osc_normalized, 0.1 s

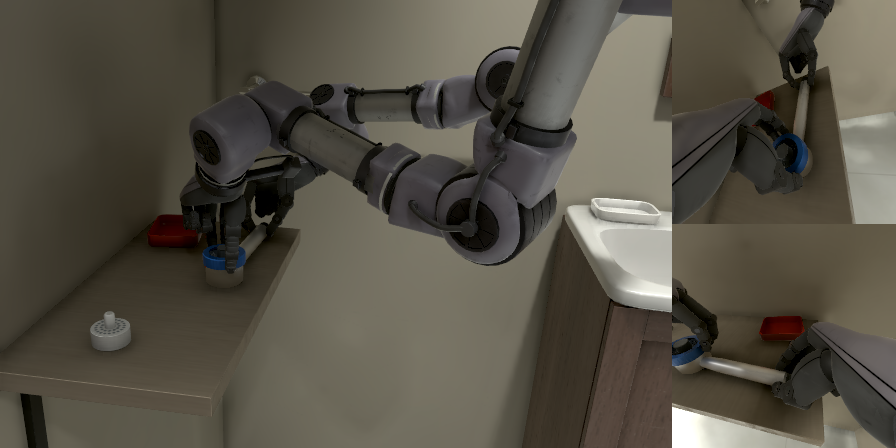R 596 9 19, -26 56 -79, 90 43 1, 15, tips 15 32 123, 22 60 124, 5 62 125, -12 43 55, -28 40 51. L 519 163 44, 0 -1 -100, -86 51 0, 57, tips 14 -11 124, 24 -82 126, 5 -83 125, -12 -41 58, -27 -38 54. Base. Camera -114 748 415, 56 -75 -35, -79 -61 4

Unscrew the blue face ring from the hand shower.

[0.000, 0.000, 0.000, 0.000, 0.000, 0.000, 1.00, 0.000, 0.000, 0.000, 0.000, 0.000, 0.000, 0.000, 0.000, 0.000, 0.000, 0.000, 0.000, 0.000, 0.000, 0.000, 0.000, 0.000, -0.004, -0.004, -0.001, -0.273, -0.23, 0.000, 0.011, 0.002, 0.000, -0.011, 0.001, 0.000, -0.011, 0.000, 0.000, 0.000, 0.000, 0.000, 0.000, 0.000, 0.000, 0.000, 0.000]
